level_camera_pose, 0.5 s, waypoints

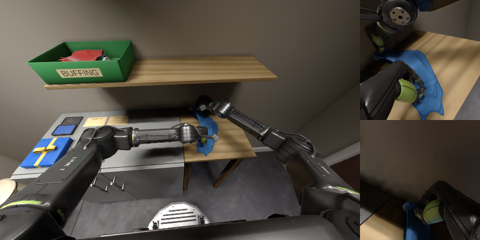R 104 515 576, -41 85 34, -13 -42 90, 0, tips 16 40 122, 16 56 124, 7 45 63, -10 43 56, -22 42 51. L 134 560 340, 29 95 -10, -37 2 -93, 0, tips 17 -41 122, 17 -56 124, 7 -45 63, -10 -43 56, -22 -42 51. Base. Camera 1381, 0 75 67, 100 0 0
R526629394459585534487458590000t500500500i500500500m500500500r500500500l500500500 L533640335529595490463502407000t500500500i500500500m500500500r500500500l500500500 B500500500

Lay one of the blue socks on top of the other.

R525630395459583538488453588000t500506498i501495498m500499500 Lt500495498i501506498l501500500
